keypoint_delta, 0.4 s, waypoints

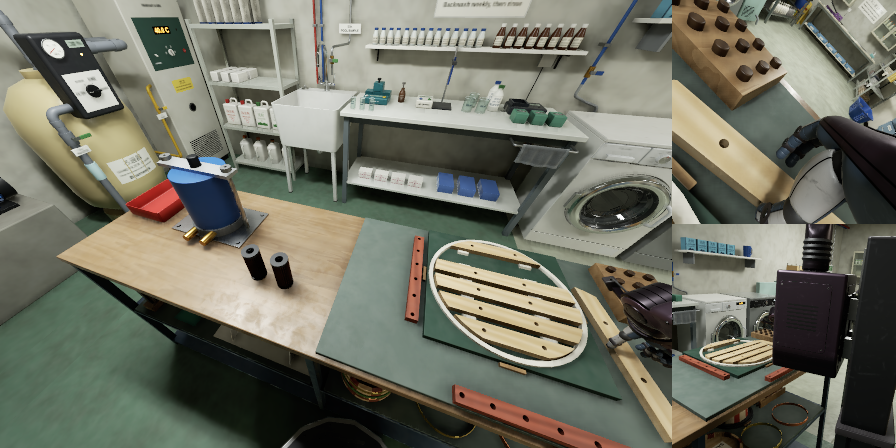R 646 539 178, 0 100 0, 98 0 -21, 45, tips 12 10 104, 20 68 105, 5 68 105, -8 34 55, -18 33 50. Base. Head 6 43. Camera 582, 0 68 73, 100 0 0

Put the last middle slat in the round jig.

R501510500502500499493501501t500501500i500499500m500499500r500501499l500500498 B500500500
